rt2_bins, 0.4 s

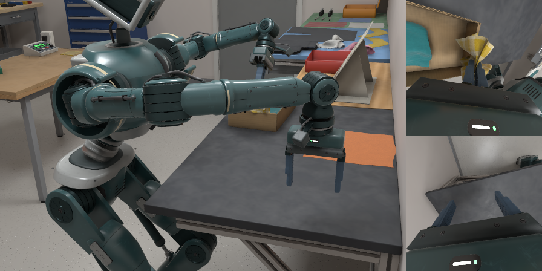R 578 -190 893, 0 0 -100, -100 -1 0, 90. L 302 409 925, -3 -52 -85, -6 -85 52, 4. Base. Camera 683 -1078 1358, -35 86 -37, 93 36 -4

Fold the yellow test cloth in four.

0 128 128 128 128 128 128 47 128 133 95 124 128 128 249 128 128 128
